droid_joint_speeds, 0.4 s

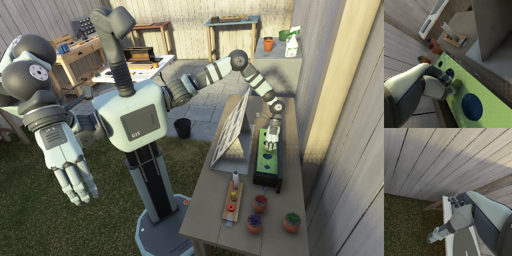R joints 162 26 53 79 76 -34 -43, 498 -210 1396, 0 0 -100, 100 0 0, 81, tips 13 -10 103, 18 89 104, 3 90 105, -11 90 102. L joints 144 59 -35 86 -23 -43 -102, 362 512 949, -4 5 -100, -59 80 6, 1, tips 13 -30 104, 18 -45 105, 4 -44 105, -11 -39 102. Torso joints 824. Base. Camera 857 -151 1693, -71 37 -60, 53 84 -12

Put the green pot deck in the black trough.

[0.00, 0.00, 0.00, 0.00, 0.00, 0.00, 0.00, 0.00, 0.000, 0.000, 0.000, 0.000, 0.000, 0.000, 0.000, 0.000, 0.000, 0.000, 0.000, 0.000, -0.07, 0.09, 0.07, -0.11, -0.05, -0.08, -0.06, 1.00, 0.000, 0.000, 0.000, 0.000, 0.000, 0.000, 0.000, 0.000, 0.000, 0.000, 0.000, 0.000, 0.000, 0.000, 0.000, 0.000]
